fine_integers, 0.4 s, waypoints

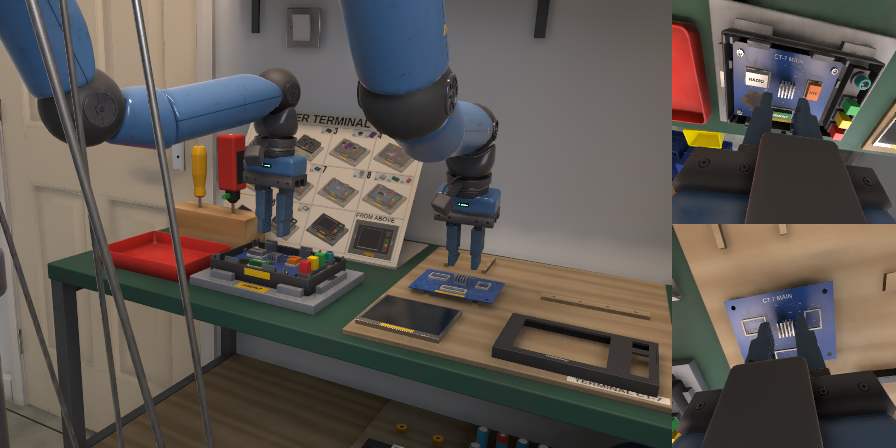R 649 -195 62, 21 1 -98, 2 -100 0, 27. L 523 100 95, 0 0 -100, 0 -100 0, 27. Base. Camera -306 -431 357, 87 43 -25, 46 -89 4
64945,-19536,6207,-31180,-384,-3332,2698,52300,9982,9541,-31400,-22,67,2658,0,0,0

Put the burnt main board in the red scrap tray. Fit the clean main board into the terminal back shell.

64936,-19520,6226,-31178,-385,-3334,2697,52319,9682,8207,-31430,-17,3,2658,-13,-4,-1
